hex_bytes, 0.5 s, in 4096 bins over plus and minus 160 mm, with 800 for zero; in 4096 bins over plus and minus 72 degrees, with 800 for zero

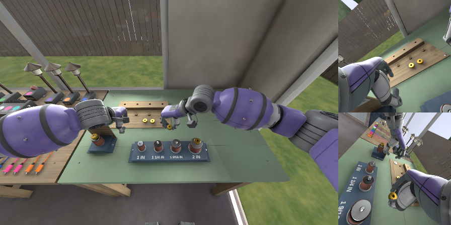R 4 431 303, 0 100 1, -90 -1 43, 18, tips 16 30 124, 24 63 125, 7 63 125, -10 43 56. L -206 433 311, 0 100 0, 9 0 -100, 22, tips 16 -21 106, 17 -72 108, 6 -44 74, -10 -40 66. Base. Head 0 48. Camera 528, 0 74 67, 100 0 0

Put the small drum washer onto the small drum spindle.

97867D72C7FF801843F828008008008008008008008008008008008006675FF8AB8007FC5C9C33800800800800800800800800800800800800800800800800800
